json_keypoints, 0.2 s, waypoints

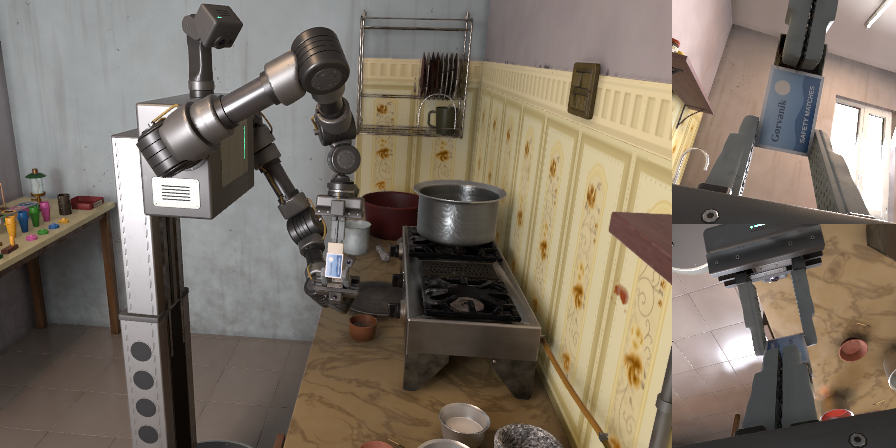R 426 -134 1158, -2 -20 -98, 100 -1 -2, 2. L 423 -156 1095, 1 -77 64, -100 1 2, 39. Base. Camera 598 -1402 1611, -13 95 -30, 99 15 2
{"right": {"points": [428.0, -110.1, 1275.2, 414.9, -134.4, 1157.9, 436.5, -134.6, 1157.5]}, "left": {"points": [422.3, -63.5, 1018.2, 393.7, -155.8, 1095.2, 452.5, -156.2, 1094.1]}, "base": [0.0, 0.0, 0.000]}

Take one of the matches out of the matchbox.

{"right": {"points": [427.8, -107.6, 1279.0, 415.3, -132.0, 1161.7, 435.7, -132.1, 1161.4]}, "left": {"points": [422.2, -63.4, 1017.7, 394.6, -155.4, 1095.1, 451.4, -155.7, 1094.1]}}
